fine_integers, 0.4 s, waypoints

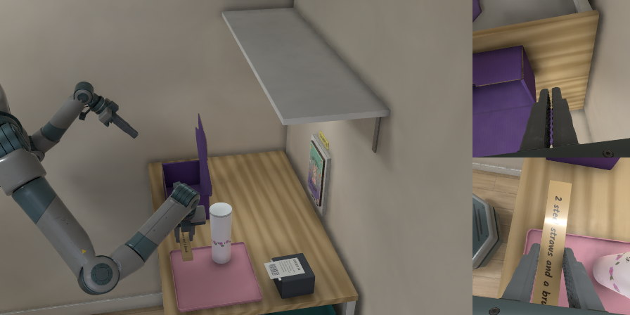R 554 -321 968, 14 40 -91, 94 -34 0, 33. L 614 237 1087, 63 -22 -75, 35 94 2, 4. Base. Camera -90 -1737 2200, 44 74 -51, 86 -51 0
55406,-32070,96821,-23285,-16350,-5102,3297,61386,23740,108672,4398,23813,-1409,431,0,0,0

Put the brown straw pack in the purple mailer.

60874,-16132,102966,-23243,-16341,-5134,3052,61359,23768,108676,4403,23816,-1418,716,5,-1,4
